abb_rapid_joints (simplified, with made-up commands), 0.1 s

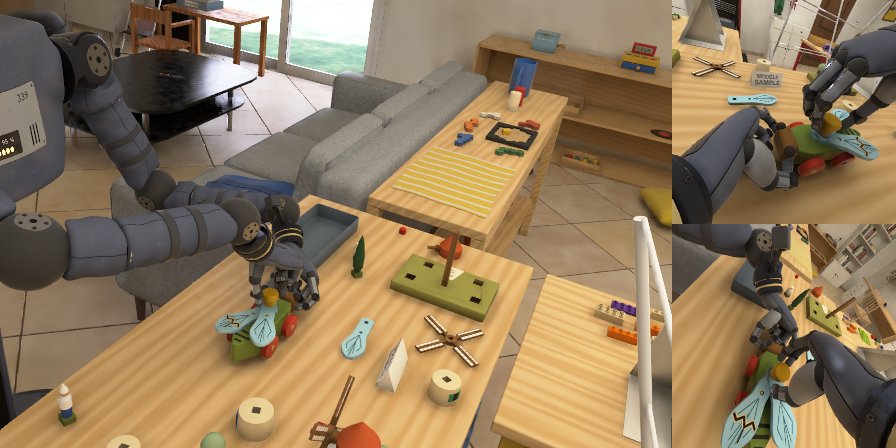R joints 79 11 -94 76 84 -45 -4, 556 102 94, -1 0 -100, 36 93 -1, 37, tips 14 21 125, 23 73 126, 6 72 125, -10 41 61, -22 40 54. L joints 15 18 -2 84 71 -64 3, 563 158 28, -10 -79 -60, -99 13 0, 26, tips 16 -20 107, 16 -77 108, 6 -45 62, -10 -43 56, -22 -42 51. Torso joints 701. Camera 912 -781 781, -24 84 -49, 94 33 11
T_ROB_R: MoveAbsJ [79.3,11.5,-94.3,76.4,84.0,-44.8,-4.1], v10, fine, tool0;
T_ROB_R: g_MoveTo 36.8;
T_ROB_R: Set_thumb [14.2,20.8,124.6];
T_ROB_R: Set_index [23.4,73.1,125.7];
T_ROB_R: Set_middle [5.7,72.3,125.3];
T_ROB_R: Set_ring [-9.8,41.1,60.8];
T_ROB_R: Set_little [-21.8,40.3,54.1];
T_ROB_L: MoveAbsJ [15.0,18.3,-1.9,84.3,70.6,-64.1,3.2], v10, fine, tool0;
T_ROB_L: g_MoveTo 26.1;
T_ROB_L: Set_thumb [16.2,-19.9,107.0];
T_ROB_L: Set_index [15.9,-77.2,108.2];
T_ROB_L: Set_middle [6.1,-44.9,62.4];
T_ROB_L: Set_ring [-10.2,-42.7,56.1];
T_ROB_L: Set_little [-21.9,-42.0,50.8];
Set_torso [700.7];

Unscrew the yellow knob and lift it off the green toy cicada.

T_ROB_R: MoveAbsJ [74.5,11.8,-88.8,82.9,59.4,-52.5,27.5], v300, fine, tool0;
T_ROB_R: g_MoveTo 37.0;
T_ROB_R: Set_thumb [14.0,20.2,124.7];
T_ROB_R: Set_index [23.4,73.7,125.7];
T_ROB_R: Set_middle [5.7,72.7,125.3];
T_ROB_R: Set_ring [-9.9,41.7,62.4];
T_ROB_R: Set_little [-20.8,39.5,57.8];
T_ROB_L: MoveAbsJ [15.0,18.3,-1.9,84.3,70.4,-64.0,3.4], v10, fine, tool0;
T_ROB_L: g_MoveTo 11.3;
T_ROB_L: Set_thumb [17.8,-37.2,100.5];
T_ROB_L: Set_index [18.2,-58.7,101.9];
T_ROB_L: Set_middle [6.1,-44.9,62.3];
T_ROB_L: Set_ring [-10.5,-42.2,55.9];
T_ROB_L: Set_little [-21.5,-42.0,50.7];
